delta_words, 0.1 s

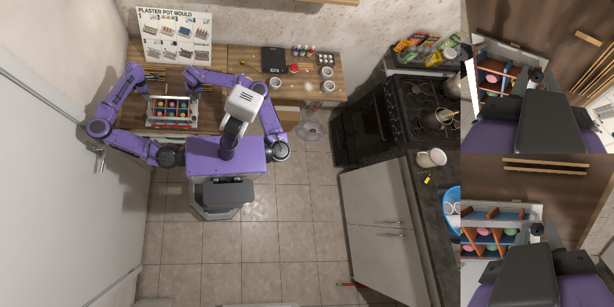R -101 1094 649, 0 100 0, 97 0 23, 36. L -374 1095 648, 0 100 0, -17 0 99, 36. Base. Camera 1193, 9 96 27, 100 -10 0

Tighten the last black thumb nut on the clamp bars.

R right 0 cw 17 close 36 L down 1 cw 17 close 36 B500500500
